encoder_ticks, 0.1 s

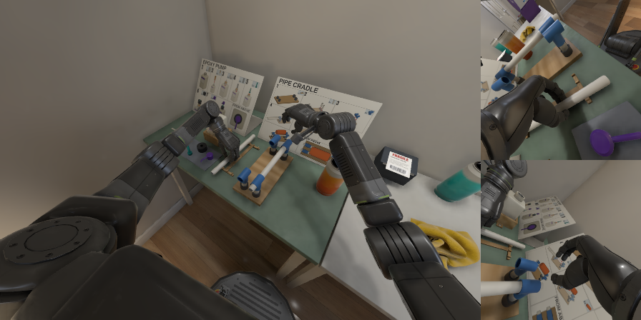R joints 59 -1 -40 67 39 -47 -17, 658 104 183, 43 24 -87, 52 73 45, 37, tips 14 20 125, 24 73 126, 6 73 126, -10 40 66, -21 39 59. L joints 58 33 -37 45 84 -98 -101, 530 319 24, 0 0 -100, 21 98 0, 17, tips 15 -30 124, 23 -62 125, 6 -62 126, -10 -40 66, -21 -39 59. Torso joints 285. Base. Head 26 46. Camera 89 37 593, 59 30 -75, 43 -90 -2
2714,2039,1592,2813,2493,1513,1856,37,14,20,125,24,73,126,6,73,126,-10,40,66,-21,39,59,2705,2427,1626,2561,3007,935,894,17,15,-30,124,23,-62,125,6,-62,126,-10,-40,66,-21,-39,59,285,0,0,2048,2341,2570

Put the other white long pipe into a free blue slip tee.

2714,2039,1592,2813,2492,1513,1857,37,15,20,125,24,73,125,6,73,126,-10,41,65,-21,39,59,2708,2436,1631,2586,3011,922,914,1,20,-65,107,20,-44,118,5,-44,116,-10,-40,63,-21,-39,56,285,0,0,2048,2341,2570
